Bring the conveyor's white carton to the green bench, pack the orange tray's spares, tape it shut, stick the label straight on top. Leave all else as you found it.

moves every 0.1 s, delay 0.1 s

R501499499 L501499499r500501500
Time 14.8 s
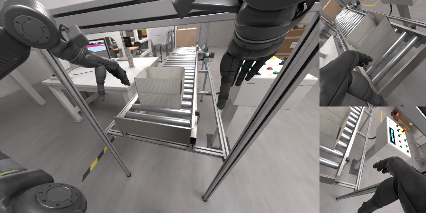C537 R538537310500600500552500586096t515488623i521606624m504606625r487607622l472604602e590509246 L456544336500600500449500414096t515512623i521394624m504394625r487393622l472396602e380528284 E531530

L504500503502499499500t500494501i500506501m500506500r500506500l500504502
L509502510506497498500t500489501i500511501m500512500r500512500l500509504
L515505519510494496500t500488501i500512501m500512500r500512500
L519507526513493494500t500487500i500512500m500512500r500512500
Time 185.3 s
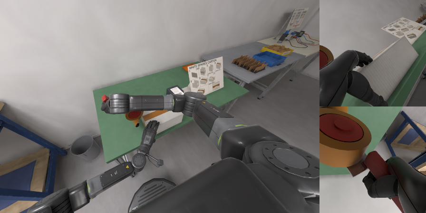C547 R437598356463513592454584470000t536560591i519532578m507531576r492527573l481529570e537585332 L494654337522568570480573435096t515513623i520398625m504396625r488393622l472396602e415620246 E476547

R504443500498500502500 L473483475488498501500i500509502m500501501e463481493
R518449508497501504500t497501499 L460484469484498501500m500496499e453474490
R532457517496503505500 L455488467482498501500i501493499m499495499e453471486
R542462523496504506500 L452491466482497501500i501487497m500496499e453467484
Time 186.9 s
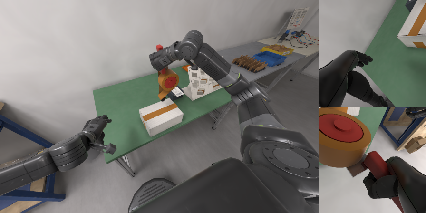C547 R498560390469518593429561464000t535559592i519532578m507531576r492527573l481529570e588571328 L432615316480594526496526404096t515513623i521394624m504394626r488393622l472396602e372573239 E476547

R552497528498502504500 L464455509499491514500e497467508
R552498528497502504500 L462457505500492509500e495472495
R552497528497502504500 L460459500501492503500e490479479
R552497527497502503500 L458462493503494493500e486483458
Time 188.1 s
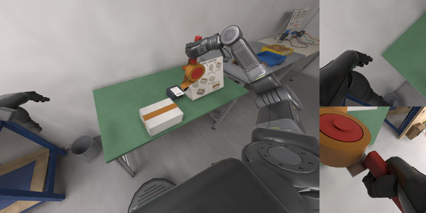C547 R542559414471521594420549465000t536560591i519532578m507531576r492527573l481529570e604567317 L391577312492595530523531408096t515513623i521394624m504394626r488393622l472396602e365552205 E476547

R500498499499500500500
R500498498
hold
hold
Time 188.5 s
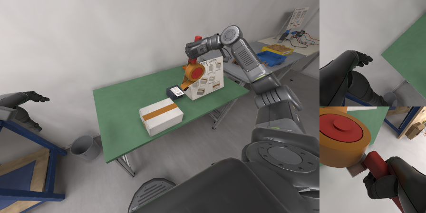C547 R541559414471521593420549465000t535559591i519532578m507531576r492527573l481529570e604567317 L391577312493595530523531408096t515513623i521394624m504394626r488393622l472396602e365552205 E476547

L499499498
R500497498 L499500497
hold
hold
hold
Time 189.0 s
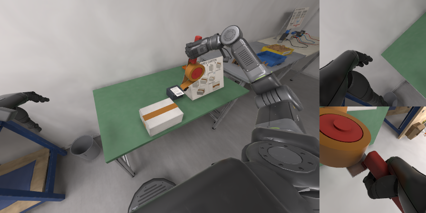C547 R542559414471521593420549465000t535559591i519532578m507531576r492527573l481529570e604567317 L391577312492595530523531408096t515513623i521394624m504394626r488393622l472396602e365552205 E476547

L510507501499502503500
L522516504498503507500
L536527508496504511500
L543532510495505514500
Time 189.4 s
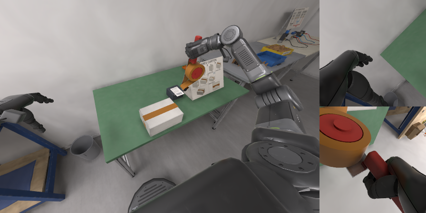C547 R542559414471521594420549465000t535559591i519532578m507531576r492527573l481529570e604567317 L395580313489595529520531407096t515513623i521394624m504394626r488393622l472396602e365553208 E476547

L547535511495506515500
L548536509495506515500
L546537506496506512500e513518554
L544538502497507508500e514518544
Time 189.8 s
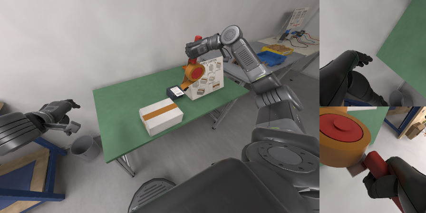C547 R542559414471521593420549465000t535559591i519532578m507531576r492527573l481529570e604567317 L411593317473593524508527404096t515513623i521394624m504394626r488393622l472396602e367559228 E476547

L541541496499508500500e511522525
L537543491501509492500e508527507
L534543488502509487500e504529494
L533544487502509485500
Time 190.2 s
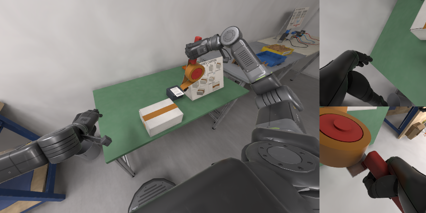C547 R541560414471521593420549465000t535559591i519532578m507531576r492527573l481529570e604567316 L428610317473593525497525403096t515513623i521394624m504394626r488393622l472396602e371568240 E476547

L534544488502509485500
R499500498 L535544489502509486500
R498509496500498499500 L539541493503509487500
R495521494501496498500 L542536499505509488500e515533501
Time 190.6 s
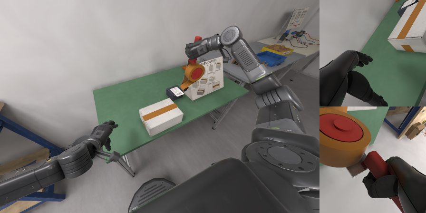C547 R541560414471521593420549465000t535559591i519532578m507531576r492527573l481529570e604567317 L442627313494595529491529405096t515513623i521394624m504394626r488393622l472396602e373580236 E476547

R492535492502494498500 L545529507509508490500e521536507
R490543490503493498500 L548524513513507493500e527540511
R489548489503493498500 L549519517515506494500e532542512
R490547489503493497500 L550517520516506495500e536540512
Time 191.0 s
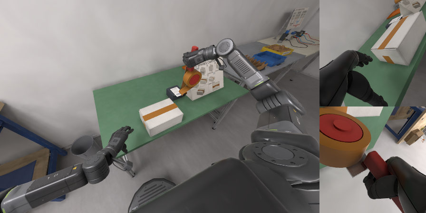C547 R538572412465519592424551461000t535559591i519532578m507531576r492527573l481529570e606571313 L460640316510592539485540410096t515513623i521394624m504394626r488393622l472396602e381595238 E476547

R492542491502494498500 L549515523516505496500e540538512
R495537494 L548514525517505497500e544536511
R497534497 L546514528518504498500e547534511
R497531497499499500500 L542514529518503499500e548530510
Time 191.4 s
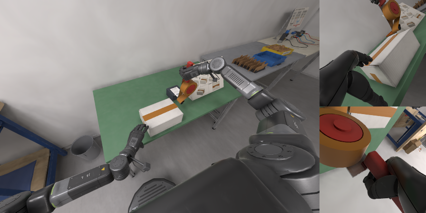C547 R535590409459516590427554457000t535559591i519532578m507531576r492527573l481529570e607577310 L480646325519581556481559421096t515513623i521394624m504394626r488393622l472396602e396610243 E476547

R496526496499499501500 L528517522513502499500e537521507
R495521496498500502500 L513519514507501500500
R494514495 L501518507
R493509495498500501500 L497514504
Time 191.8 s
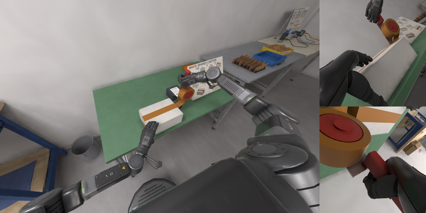C547 R534602408458516589427552456000t535559591i519532578m507531576r492527573l481529570e605582308 L492653335522570568479571433096t515513623i521394624m504394626r488393622l472396602e410618245 E476547

hold
L497506501
R500499500 Li499504501m500505501
Li499505502
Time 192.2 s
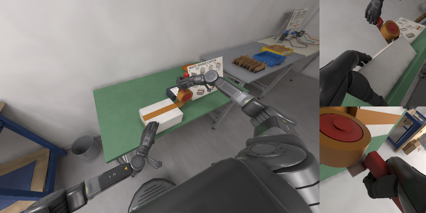C547 R532604408458516589426550456000t535559591i519532578m507531576r492527573l481529570e605584309 L492656336522568570479573435096t515513623i522391623m504390624r488392621l472396602e412620246 E476547

Li499506502m500506501
Lm500507501r500502501
R499498500 Li499507503m499507502
R499498501 Lm499508502r500502501
R498499502 Li499508503
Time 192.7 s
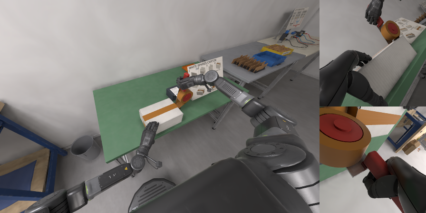C547 R532604408458516589426550456000t535559591i519532578m507531576r492527573l481529570e605584308 L492656336522568570479573435096t515512623i521391623m504391624r488392622l472396602e412620245 E476547

R498499501 Lm500508502r500502500
Li500507502m500509502r500502500
Li500508502
Li500508503m500509502
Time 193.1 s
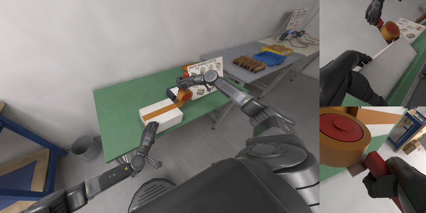C547 R532605408457516589426550456000t535559591i519532578m507531576r492527573l481529570e605584309 L493655336522568570479574436096t515513623i521393624m504392625r487393622l472396602e412620245 E476547

R498498499
R496498498 Lm500509502
R494498497 Li500509503
R493499496 Lm500510502
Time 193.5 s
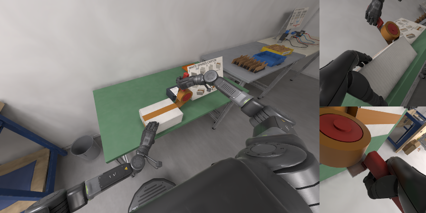C547 R532604408458516589426550456000t535559591i519532578m507531576r492527573l481529570e605584309 L493655336522568570479574436096t515513623i521393624m504392625r487394622l472396602e412620245 E476547

R493499496
R493499496e502497500 Lr500500501
R493499496e502497500 Lr500499500
R492498496e501499499 Lm500510502
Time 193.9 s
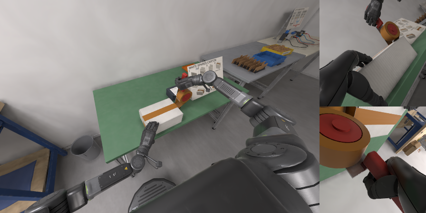C547 R530604407457516589427551456000t535559591i519532578m507531576r492527573l481529570e605584309 L492655336522568570479574436096t515513623i521394624m504393625r487394622l472396602e412620245 E476547

R492498496e500500499
R491498496 Li499509503
R491499495
R491498495
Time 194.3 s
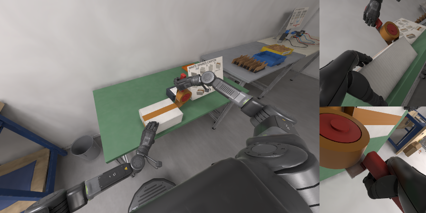C547 R528605406457516589427553456000t535559591i519532578m507531576r492528573l481529570e605583309 L492655336522568570479574436096t515513623i521394624m504393625r487393622l472396602e412620245 E476547

R499498500499500499500 L499499500500500500500
hold
Rt498502499 Li500507502
L498502499
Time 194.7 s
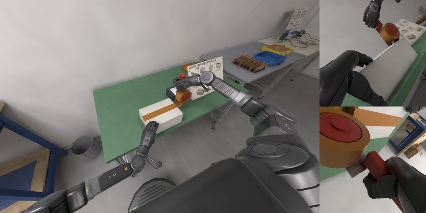C547 R527605406457516589429555456000t535559591i519532578m507531576r492528573l481529570e605583309 L493654336523566571479575437096t515513623i521397625m504396626r487393622l472396602e412620245 E476547

Li500504501m500506500
Li500503501m500505500
R499498498 Lm501504500
R500498497499501503500 L497505499497499501500i500503501
R501498495498502505500 L496509500496499501500i501503501m501504500
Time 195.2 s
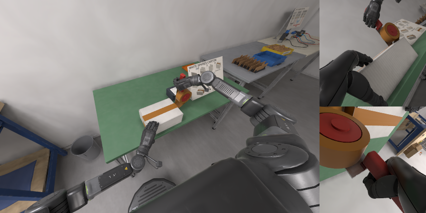C547 R527605406457516589428554456000t535559592i519532578m507531576r492528573l481529570e605583309 L493654336523567571479574437096t515513623i521397625m504396626r487393622l472396602e412620245 E476547

R501493495 L496510500496499501500i500503501m500504501
R500487496497501503500 Li500504501m500505501
R498483499497501503500t500502498
R498482500
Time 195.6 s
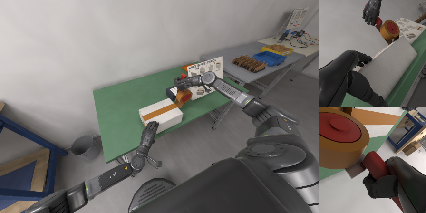C547 R528603405457515589427552456000t535559592i519532578m507531576r492528573l481529570e606582308 L492655336522568570479574435096t515513623i521393624m504392625r487393622l472396602e412620245 E476547

R498481500
R497480499 Lm500507502
R496481498498501501500 Lm500508502
R494483497499501499500t499501499 Li500506502
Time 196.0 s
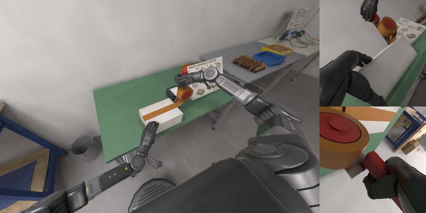C547 R528596405457515589426552456000t536559591i519532578m507531576r492528573l481529570e607580309 L492655336522568570479574436096t515513623i521394624m504392625r487393622l472396602e412620245 E476547

R492485496500501498500 Lm499508502
R491486496501501497500
R489488495501501496500 Lm499508502
R487490494502501495500
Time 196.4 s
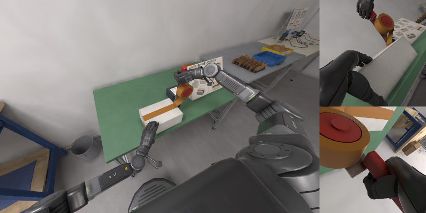C547 R526590403458515590429556458000t536559591i519532578m507531576r492528573l481529570e607577310 L493655336522567570479574436096t515512623i521394624m504393625r487393622l472396602e413620245 E476547

R485493493503501495500 Lm499509502
R484497492503500494500
R482499491503500493500t498501499 Li499506502
R482500491502500493500
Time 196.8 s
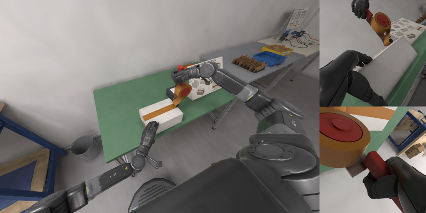C547 R521588401460514591431561461000t536559591i519532578m507531576r492528573l481529570e606576311 L493655336522567570479574436096t515512623i521394624m504393625r487393622l472396602e413620245 E476547

R482501491503500493500 Li500507502
R482502491503500493500t498501499 Lm500509501
R482504491503500492500 Lm500510501
R483505492503500492500
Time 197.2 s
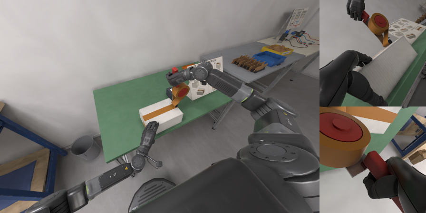C547 R515589397461513591437569463000t535558591i519532578m507531576r492528573l481529570e604578313 L493655336522567570479574436096t515512623i521394624m504393625r487393622l472396602e413620245 E476547

R483507492503500492500 L496508501
R483508491503500493500
R481509491502500493500 L496508501496499501500
R480509490502500494500
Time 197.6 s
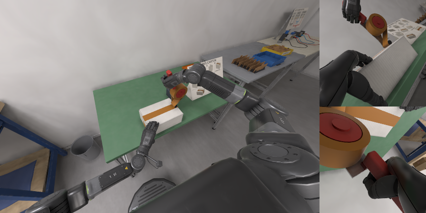C547 R509591394462512592444576467000t535558592i519532578m507531576r492528573l481529570e600580316 L493655337522567570479574436096t515512623i521395624m504394625r487393622l472396602e413620246 E476547

R479509489502500495500
R478509488502500496500 Lm500508502
R480508490501500497500
R482507492500500499500 Li500505501
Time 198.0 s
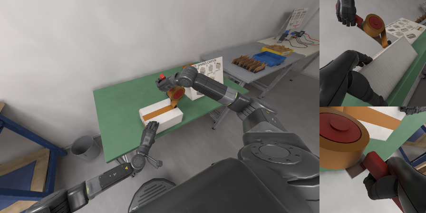C547 R501593390463512592452582470000t535558592i519531578m507531576r492528573l481529570e593584320 L493655337522568570479574436096t515512623i521395624m504394625r487393622l472396602e413620246 E476547

R488506495500500500500t501501498
Li499504501
Li499503500
hold
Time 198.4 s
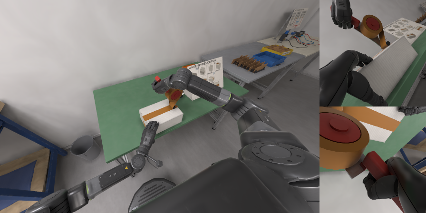C547 R497594388464512592454584471000t536558591i519532578m507531576r492528573l481529570e591585321 L493655337522568570480574436096t515513623i521395624m504394625r487393622l472396602e413620246 E476547

Rt499501500 Li500502500
R496504499t498501500 Lm499509501
R490505496500501502500 Li500501500
R483505492500500500500 Li500501500
R475506488501500499500
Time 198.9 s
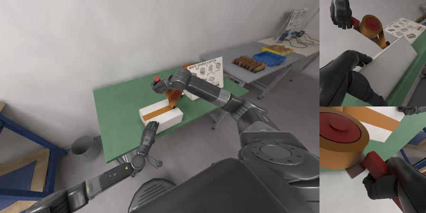C547 R496594388464511593455585472000t535558592i519531578m507531576r492528573l481529570e590585322 L493655337522568570479574435096t515513623i521394624m504393625r487393622l472396602e413620246 E476547

R471507485501500499500 L496508501i500500499
R469507484501500498500
R469507484501500498500
R469507485502501498500 Li500500499m500510502
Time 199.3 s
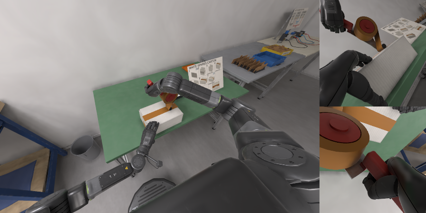C547 R485596382464511593460588474000t535557592i519532578m507531576r492528573l481529570e578589326 L493655337522568570479573435096t515513623i521393624m504393625r487393622l472396602e413620246 E476547

R470507485502501498500
R469508484502500498500
R469509484502500497500
R469510484502500496500 Li500499499m500511502
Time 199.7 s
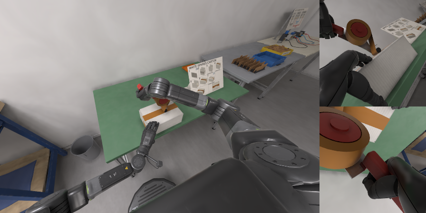C547 R476597376465509593464591477000t535558592i519531578m507531576r492528573l481529570e570592328 L493655337522568570479573435096t515513623i521393624m504392625r487393622l472396602e413620246 E476547

R469511483502500496500
R469510483502500496500 Li500499499
R468511483503500496500 Li500499499m499512502
R469511484503500496500 Li500499499m499512503
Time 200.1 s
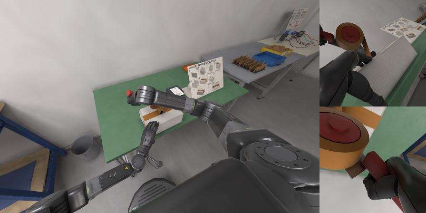C547 R463600369466508594473595482000t535558592i519531578m507531576r492528573l481529570e553594329 L493655337522568570479573435096t515512623i521393623m504392625r487393622l472396602e413620246 E476547

R469511484503500496500 Li500499499
R469511484502500496500 Li500499499m499513503
R470511484502501496500
R471511485502501496500
